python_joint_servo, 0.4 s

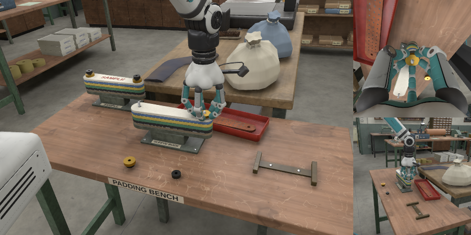R joints 33 44 93 0 43 -162, 547 -312 923, 0 0 -100, -64 77 0, 30, tips 0 -22 146, 22 -7 146, 14 19 146, -13 19 146, -22 -8 146. Torso joints 753. Base. Camera -136 -369 1333, 83 17 -53, 16 -99 -6
arm.servo_j([0.570, 0.773, 1.622, -0.003, 0.745, -2.835])
arm.gripper.move(0.030)
arm.move_thumb(0.000, -0.022, 0.146)
arm.move_index(0.022, -0.007, 0.146)
arm.move_middle(0.014, 0.019, 0.146)
arm.move_ring(-0.013, 0.019, 0.146)
arm.move_little(-0.022, -0.008, 0.146)
torso.move(0.753)
base.move(0.000, 0.000, 0.000)

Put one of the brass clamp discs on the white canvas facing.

arm.servo_j([0.570, 0.743, 1.629, -0.003, 0.770, -2.834])
arm.gripper.move(0.046)
arm.move_thumb(0.000, -0.032, 0.146)
arm.move_index(0.031, -0.010, 0.146)
arm.move_middle(0.019, 0.026, 0.146)
arm.move_ring(-0.020, 0.026, 0.146)
arm.move_little(-0.032, -0.010, 0.146)
